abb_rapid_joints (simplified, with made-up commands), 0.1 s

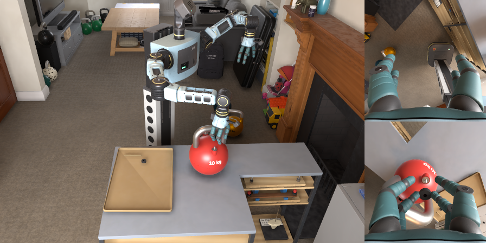R joints 87 51 -84 74 -93 93 -69, 556 -340 262, -1 0 -100, 3 -100 0, 37, tips 19 -27 131, 19 26 131, -19 18 132, -19 -19 132. L joints 149 67 -123 120 119 -100 139, 367 272 426, 0 0 -100, 0 -100 0, 112, tips 19 66 131, 19 -66 131, -19 -66 131, -19 66 131. Torso joints 692. Base. Camera 1112 -1416 1158, -49 67 -56, 80 60 2
T_ROB_R: MoveAbsJ [86.6,51.3,-84.1,74.4,-92.8,92.7,-69.0], v10, fine, tool0;
T_ROB_R: g_MoveTo 36.6;
T_ROB_R: Set_thumb [18.5,-26.6,131.1];
T_ROB_R: Set_index [18.6,26.2,131.2];
T_ROB_R: Set_middle [-18.6,18.1,132.1];
T_ROB_R: Set_ring [-18.6,-18.9,132.3];
T_ROB_L: MoveAbsJ [149.4,67.2,-123.2,120.0,119.2,-99.5,138.8], v10, fine, tool0;
T_ROB_L: g_MoveTo 111.7;
T_ROB_L: Set_thumb [18.6,66.1,131.0];
T_ROB_L: Set_index [18.6,-66.1,131.0];
T_ROB_L: Set_middle [-18.6,-66.1,131.0];
T_ROB_L: Set_ring [-18.6,66.1,131.0];
Set_torso [692.3];
Set_base [0.0,0.0,0.0];

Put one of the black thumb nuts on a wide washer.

T_ROB_R: MoveAbsJ [85.2,51.4,-84.5,74.6,-93.6,90.7,-68.9], v100, fine, tool0;
T_ROB_R: g_MoveTo 36.5;
T_ROB_R: Set_thumb [18.5,-26.2,131.3];
T_ROB_R: Set_index [18.6,26.3,131.4];
T_ROB_R: Set_middle [-18.6,4.7,127.3];
T_ROB_R: Set_ring [-18.6,-5.7,128.2];
T_ROB_L: MoveAbsJ [149.4,67.3,-123.2,120.0,119.2,-99.5,138.7], v10, fine, tool0;
Set_base [0.0,0.1,0.0];
